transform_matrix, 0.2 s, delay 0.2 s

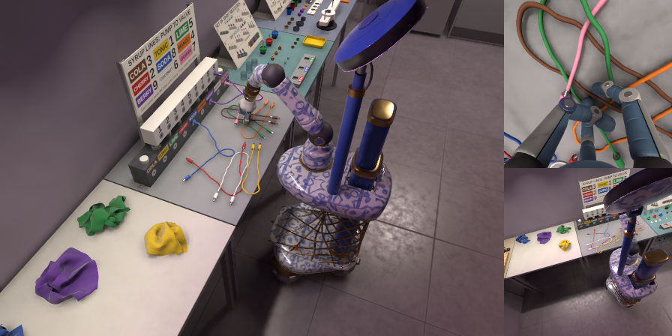R 511 -173 866, 26 2 -97, -96 -9 -26, 25, tips 0 28 102, 15 7 145, -15 7 145. Base. Camera -143 1226 2169, 27 -62 -74, -92 -39 -1
matrix: 0.092 -0.962 0.259 0.511 -0.996 -0.089 0.022 -0.173 0.002 -0.259 -0.966 0.866; gripper: 0.025; thumb: 0.000 0.028 0.102; index: 0.015 0.007 0.145; middle: -0.015 0.007 0.145
base: 0.000 0.000 0.000

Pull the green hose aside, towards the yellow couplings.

matrix: 0.093 -0.962 0.258 0.512 -0.996 -0.090 0.022 -0.172 0.002 -0.259 -0.966 0.861; gripper: 0.031; index: 0.016 0.015 0.150; middle: -0.015 0.015 0.150
